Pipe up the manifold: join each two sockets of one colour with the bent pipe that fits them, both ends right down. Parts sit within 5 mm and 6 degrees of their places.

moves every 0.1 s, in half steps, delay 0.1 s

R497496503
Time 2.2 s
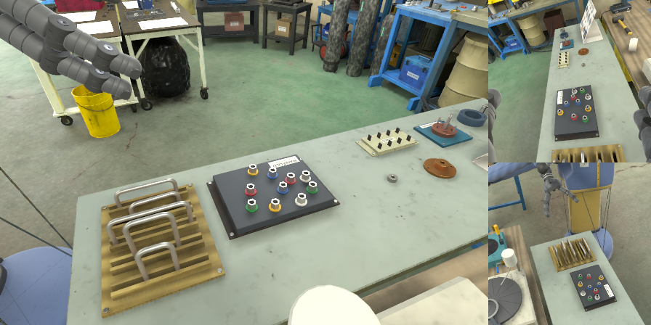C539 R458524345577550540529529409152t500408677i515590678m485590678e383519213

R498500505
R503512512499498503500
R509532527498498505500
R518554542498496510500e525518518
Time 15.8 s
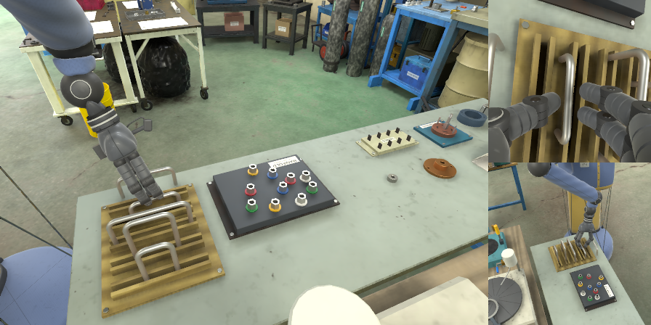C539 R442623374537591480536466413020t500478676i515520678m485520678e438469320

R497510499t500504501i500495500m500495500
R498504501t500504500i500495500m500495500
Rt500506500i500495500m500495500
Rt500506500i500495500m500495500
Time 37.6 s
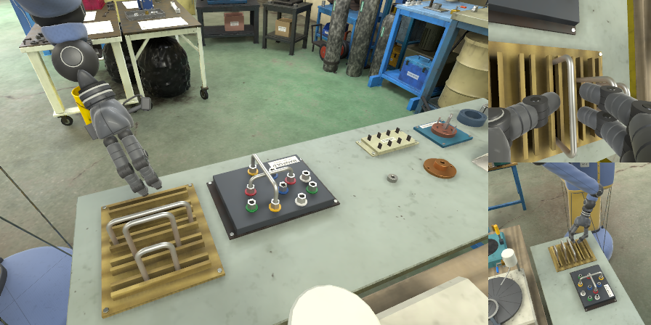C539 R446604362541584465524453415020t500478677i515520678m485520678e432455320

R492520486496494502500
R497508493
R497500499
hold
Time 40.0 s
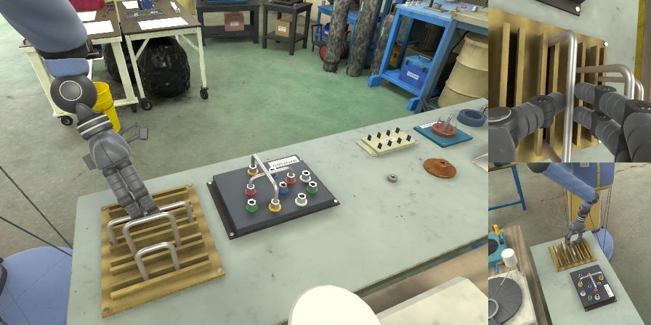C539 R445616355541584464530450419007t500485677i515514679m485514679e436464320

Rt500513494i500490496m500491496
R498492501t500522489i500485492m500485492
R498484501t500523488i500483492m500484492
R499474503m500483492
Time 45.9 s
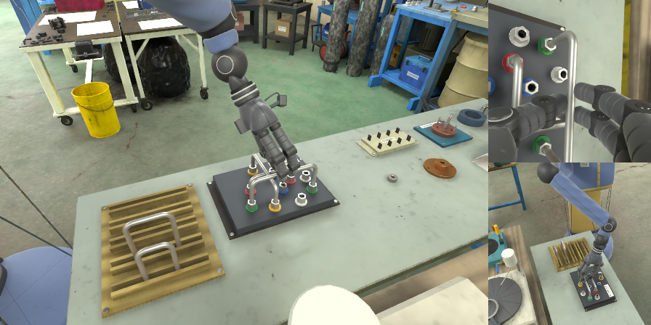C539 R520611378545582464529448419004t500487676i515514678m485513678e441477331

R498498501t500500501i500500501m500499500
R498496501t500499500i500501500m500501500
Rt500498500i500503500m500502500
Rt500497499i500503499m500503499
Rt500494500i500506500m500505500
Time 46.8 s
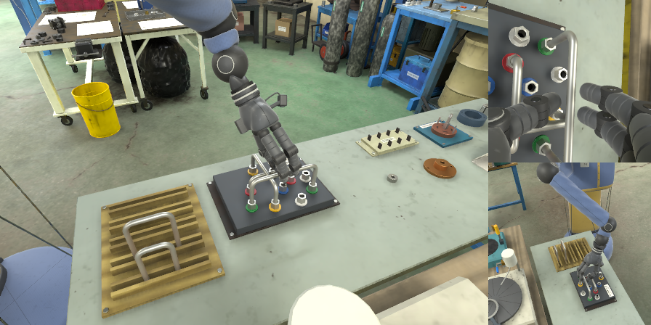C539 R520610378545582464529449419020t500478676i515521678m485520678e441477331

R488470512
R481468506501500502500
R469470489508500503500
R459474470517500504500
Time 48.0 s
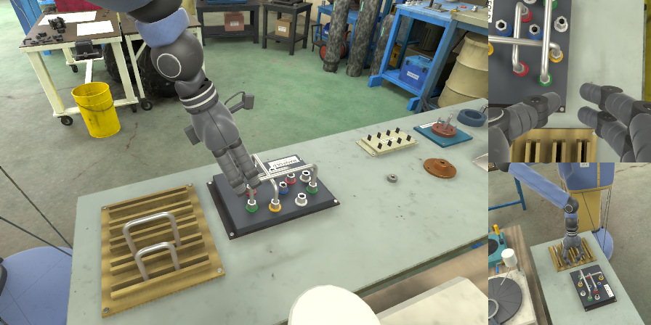C539 R494599356533594505534493406020t500478676i515521678m485521678e421469266

R445494443530498513500
R446496440530498513500e421546371
R444498441530498515500
R443498439530498515500
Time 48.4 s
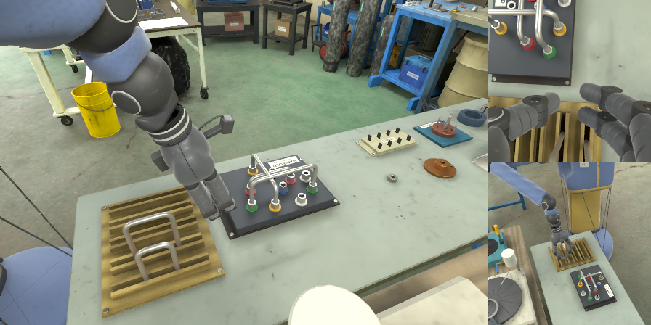C539 R483599345525594523534514407020t500478676i515521678m485521678e409476244

R442500436533498516500
R439504435534498518500
R436508438532498519500
R438510442529498518500
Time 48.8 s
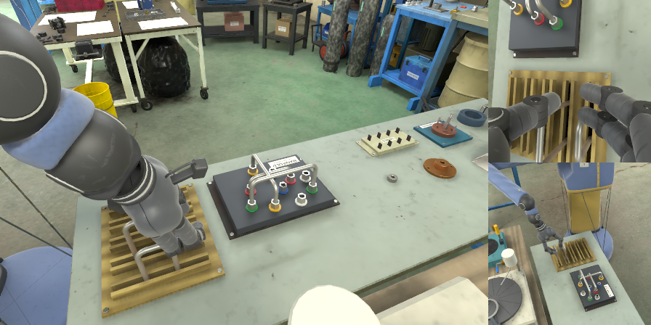C539 R470599331514588546532540414020t500478676i515521678m485521678e388490219

R445514454523498514500e423572442
R453518466518498512500e441570458
R467520484e466548476
R482516499503500503500
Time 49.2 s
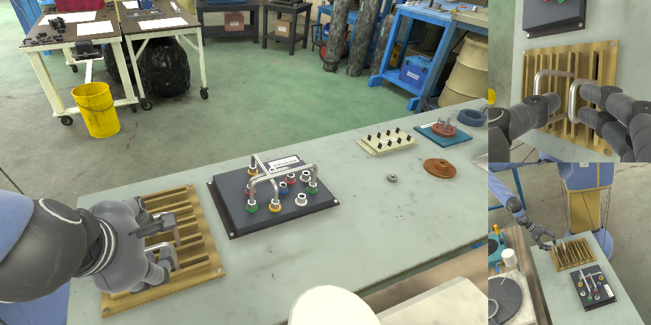C539 R458603322505580560529557423020t500478676i515521678m485521678e369507205

R492508506
hold
hold
hold
R498504505502500499500
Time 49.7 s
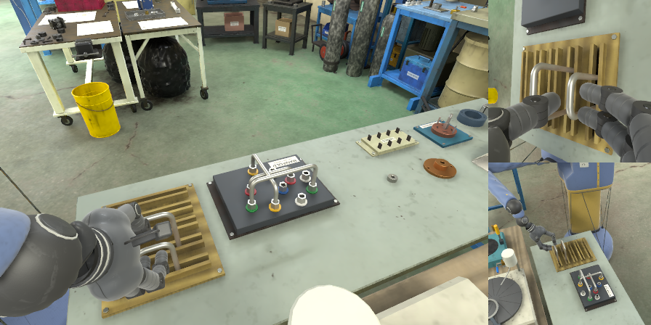C539 R457605322505579561528557423020t500478676i515521678m485521678e368508205

R496512511
R496518515502498499500
R496520515
R495516513
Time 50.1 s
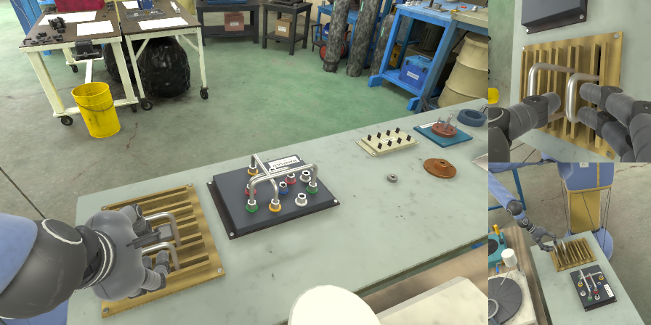C539 R457608325504579562529558424020t500478676i515521678m485521678e370509206

R494510511t500503500i500497500m500496500
R494504507t500504500i500496500
R495502504m500495500
Rt500504500i500496500m500495500
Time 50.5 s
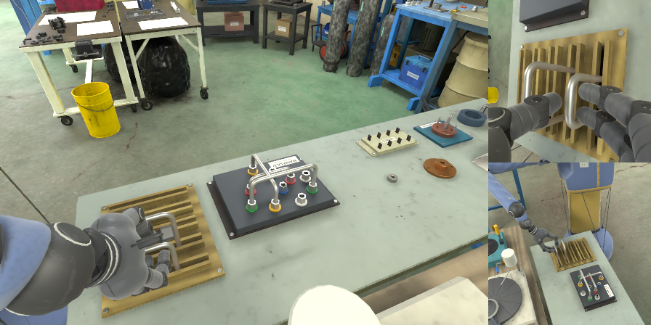C539 R456611326504579562529558424014t500481676i515518678m485518678e371509206

Rt500504500i500496500m500495500
Rt500504500i500496500m500495500
Rt500499500i500496500m500501500
Rt500504498i500497499m500496498
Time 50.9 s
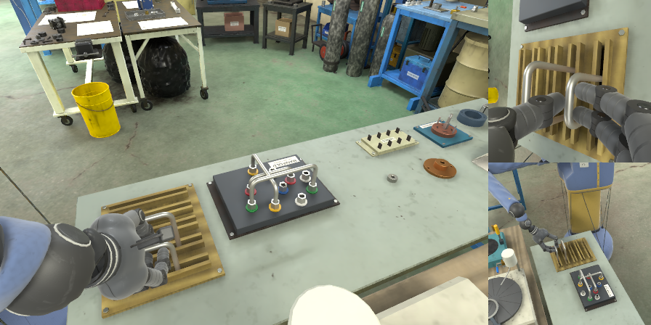C539 R456611326505579562529558424008t500484677i515515678m485514678e371509206

R499492503t500513494i500492496m500490495
R499484503t500521490i500486493m500483493
R496472502t500522490i500484493m500483493
R496464502t500520490m500483493
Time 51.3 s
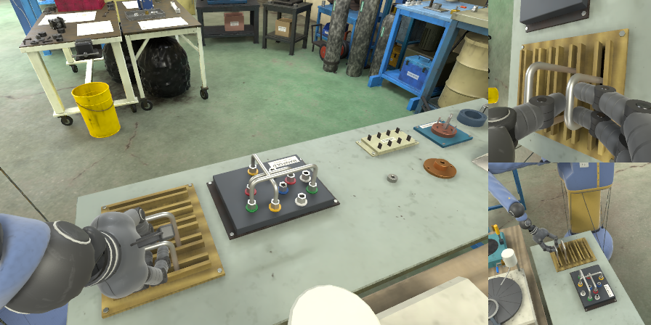C539 R456610327505579562529558424005t500486675i515513677m485513677e371509206

R498468501
R499476503
R498486501i500484493
R498494501
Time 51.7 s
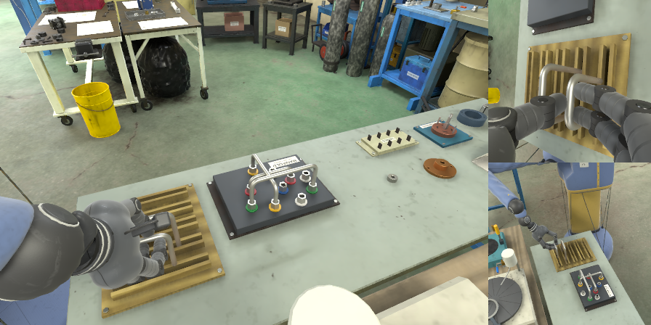C539 R456604327505579562529558424004t500486675i515514677m485513677e370508205

hold
hold
R498484501
R499468503500502500500
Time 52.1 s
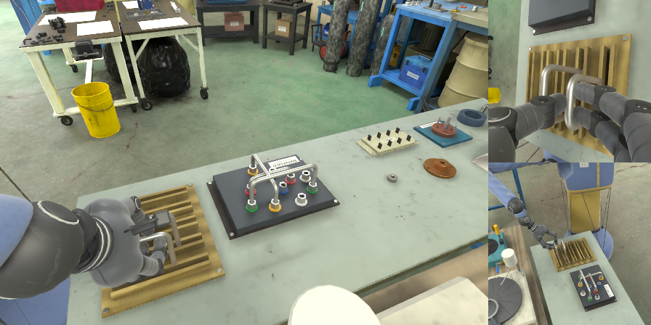C539 R456604326504579562529558424004t500486675i515514677m485513677e370508205

R500452504500508500500
R501438508499514498500
R506424513497522499500
R512414519498530501500e489482496
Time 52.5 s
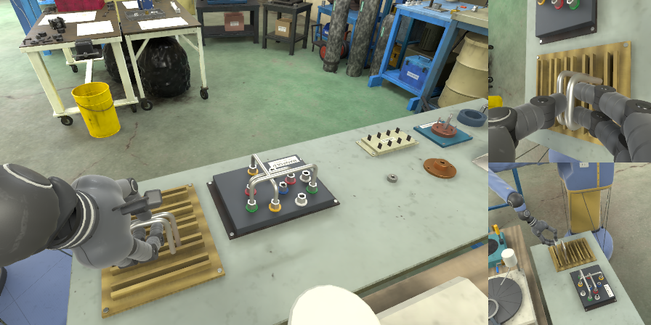C539 R457590328512579560521557421004t500486675i515514677m485513677e366507204

R522412530498534501500e503474501
R530414539499536498500e519474514
R538424547497536499500e535468520
R543434554498536501500e551460533
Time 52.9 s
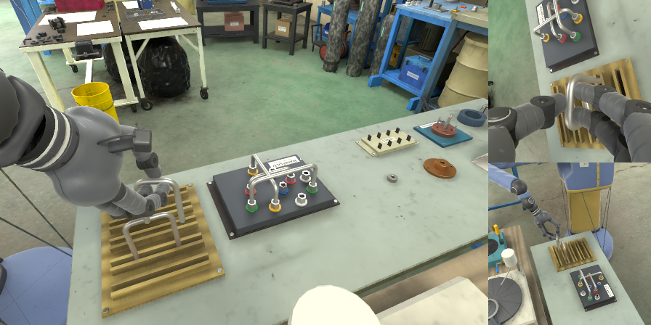C539 R463574334526579555501557418004t500486675i515514677m485513677e368502205

R549444559500536500500e559454542
R555452563499536498500
R557464567497536499500
R559474571497536499500
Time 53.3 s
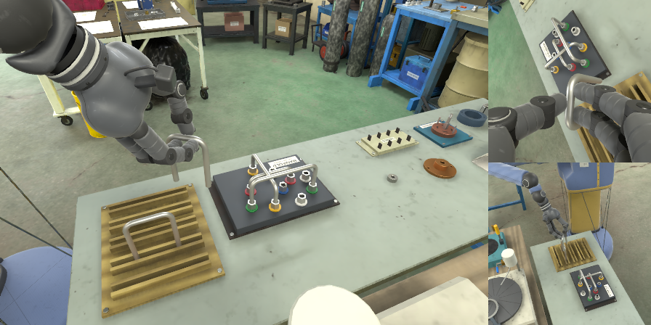C539 R476563347539580545478556420004t500486675i515514677m485513677e382491215

R559486572497536497500e583450582
R561494572497536497500e587454596
R562502573499538498500e585462603
R561512572499538498500e584470610
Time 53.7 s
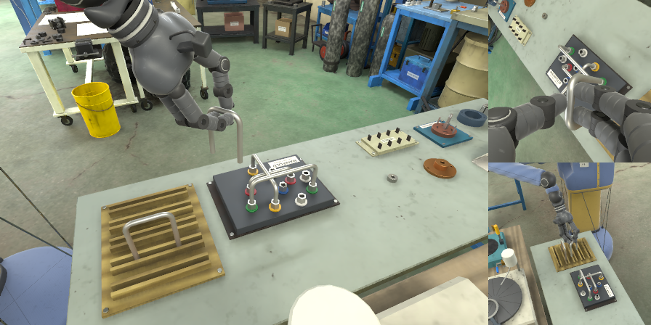C539 R490561362550581531457555428004t500486675i515514677m485513677e402479235

R560520570497536499500e581476618
R560528568497536499500e577482624
R556540565497536497500
R553546562497536497500
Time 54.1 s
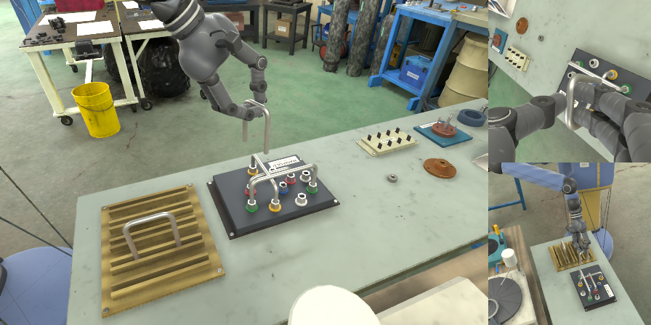C539 R506568379557581513437554444004t500486675i515514677m485513677e424472268

R549556557497538499500
R544566551497536499500t500519491i500483492
R533576540497532497500e547534615
R521580528497528499500
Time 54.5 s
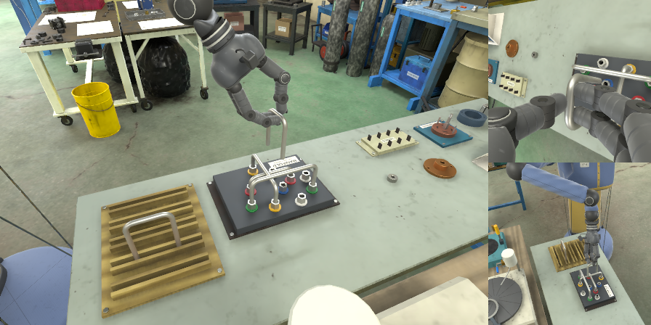C539 R516580389559581499425553460004t500486675i515513677m485513677e434475289

R511574515499518498500
R502566504
R499548498499502498500
R497528499
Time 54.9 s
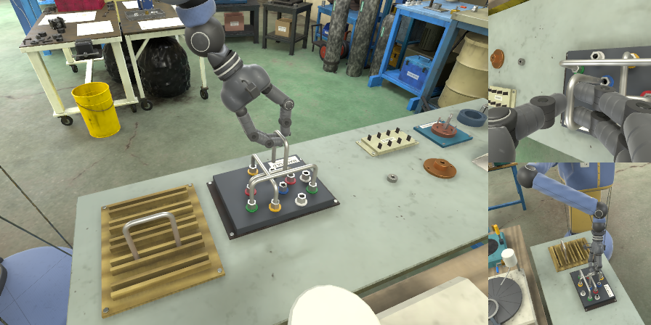C539 R519597392559580491422554469004t500486675i515513677m485513677e440485304

R496512502
hold
hold
hold
hold
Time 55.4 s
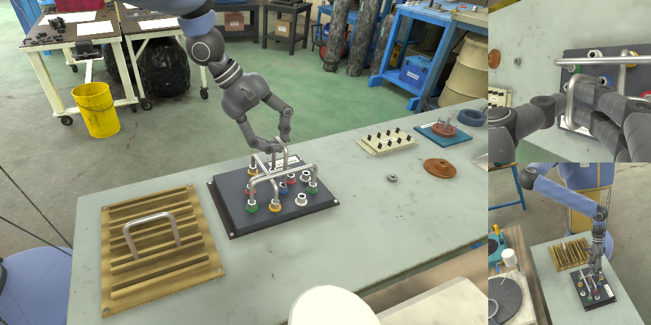C539 R518599392559580491422554468004t500486675i515513677m485513677e441486304

hold
R497498503
R497502503499500503500
R497504503
R498504501
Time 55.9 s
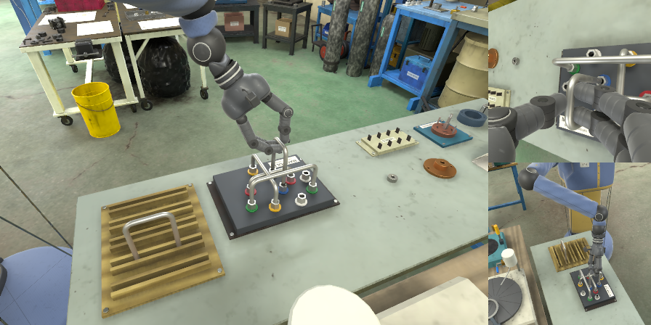C539 R519600392558581491421553468004t500486675i515513677m485513677e441487304

R498504501500502500500
R496506502
R496506502
R498506501
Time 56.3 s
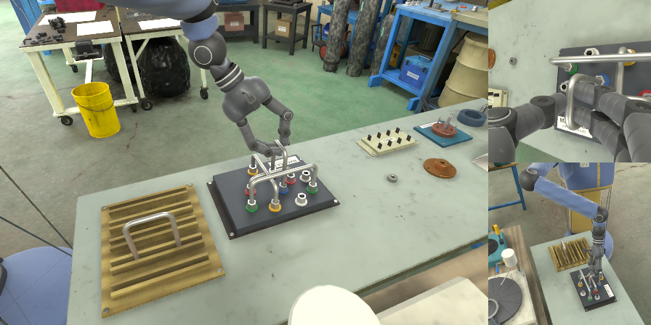C539 R518602392558581490421553469004t500486675i515513677m485513677e441488305

R498508501
R496512502
R498514501
R498516501
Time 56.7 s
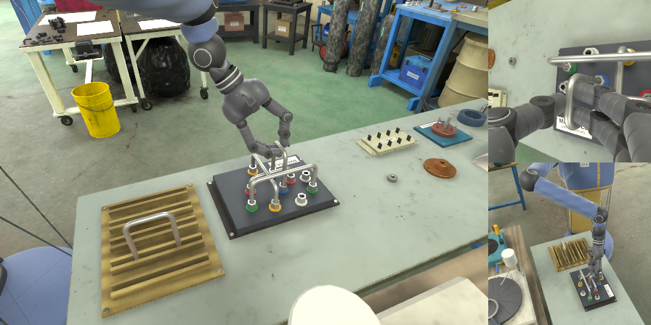C539 R518603392558581491421553469004t500486675i515513677m485512677e441489305

R498496501
hold
hold
hold
